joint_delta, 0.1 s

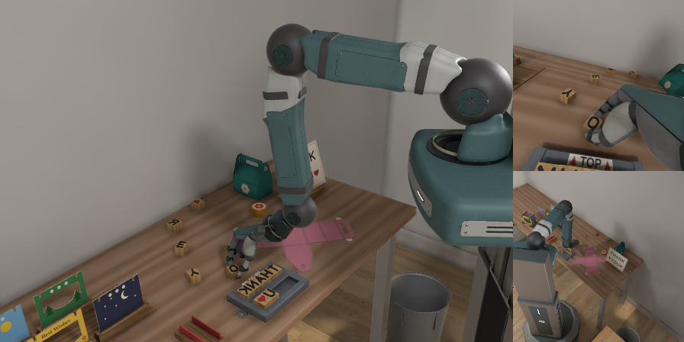R joints 21 76 113 -54 40, 515 -137 25, 36 28 -89, 62 -79 1, 15, tips 16 25 125, 15 68 126, 6 43 68. Torso joints 829. Base. Camera 347 900 811, 9 -89 -45, -100 -9 -3

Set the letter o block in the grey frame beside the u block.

R493473488584368485t500505499i500495499m500500500 B500500500
